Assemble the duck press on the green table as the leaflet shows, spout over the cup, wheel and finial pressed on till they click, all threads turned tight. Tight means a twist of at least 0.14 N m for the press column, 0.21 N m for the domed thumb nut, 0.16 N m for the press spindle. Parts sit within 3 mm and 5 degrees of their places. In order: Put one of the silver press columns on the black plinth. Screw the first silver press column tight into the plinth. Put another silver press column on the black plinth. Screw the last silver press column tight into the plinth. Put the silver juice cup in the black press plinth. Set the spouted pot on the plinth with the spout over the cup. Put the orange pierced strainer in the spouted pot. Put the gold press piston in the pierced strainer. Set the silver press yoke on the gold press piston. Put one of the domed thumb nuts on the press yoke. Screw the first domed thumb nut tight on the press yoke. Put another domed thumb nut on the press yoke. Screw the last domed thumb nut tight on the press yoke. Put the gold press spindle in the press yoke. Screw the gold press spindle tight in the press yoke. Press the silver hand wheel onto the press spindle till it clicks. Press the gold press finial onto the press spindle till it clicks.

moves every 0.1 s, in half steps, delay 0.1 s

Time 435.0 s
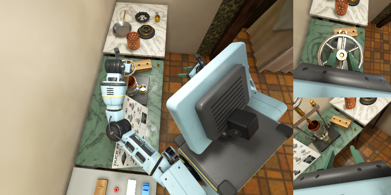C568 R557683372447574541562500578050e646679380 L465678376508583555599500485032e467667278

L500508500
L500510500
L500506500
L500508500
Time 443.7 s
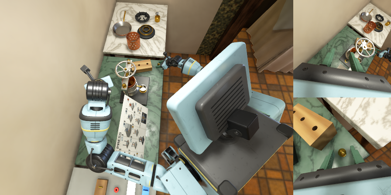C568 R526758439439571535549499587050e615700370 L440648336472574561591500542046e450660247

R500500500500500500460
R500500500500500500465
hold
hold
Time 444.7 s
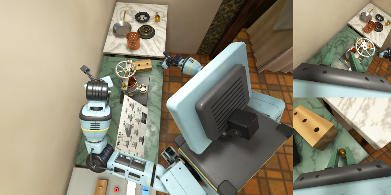C568 R525753439439571535549499587022e617699372 L440648336472574561591500542046e450660247

R474416470
R469408466
R468408464
R466408466
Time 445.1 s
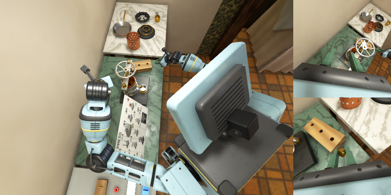C568 R520737433439571535549499587022e619695374 L440648336472574561591500542046e450660247

R466406466
R466406466
R468406464
R468408464
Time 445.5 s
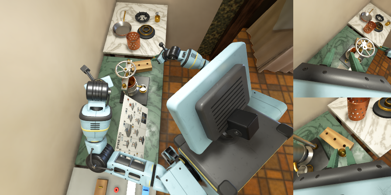C568 R512714425439571535550499587022e615686377 L440648336472574561591500542046e450660247

R466408463
R465408464
R466408466
R468410464
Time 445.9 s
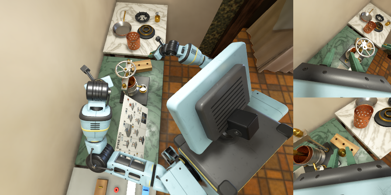C568 R504694417439571535550499587022e607677378 L440648336472574561591500542046e450660247

R462416459
R455422452
R446436444
R440452435
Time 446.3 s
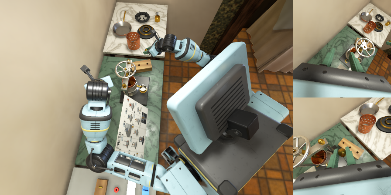C568 R497678409439571535550500587022e600669376 L440648336472574561591500542046e451660247

R434472430
R430486429
R428500427
R430508426
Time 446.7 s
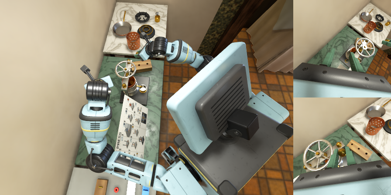C568 R480671393439571535550500587022e582662367 L440648336472574561591500542046e450660247

R436510431
R444508439
R460508457
R477506475
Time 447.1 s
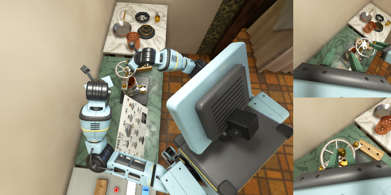C568 R468673380439571535550499587022e574660360 L440648336472574561591500542046e450660247

R490502490
hold
hold
hold
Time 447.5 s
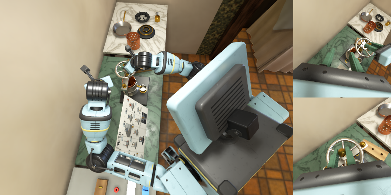C568 R465673377439571535550499587022e571660357 L440648336472574561591500542046e450660247

R500502500
R500506500
R501510501
R500510503501500499500
R500510500
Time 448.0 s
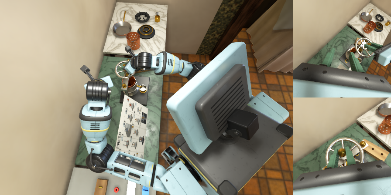C568 R465675377439571536550499587022e571660357 L440648336472574561591500542046e450660247

R499510499
R500510500
R501510501
R501510501
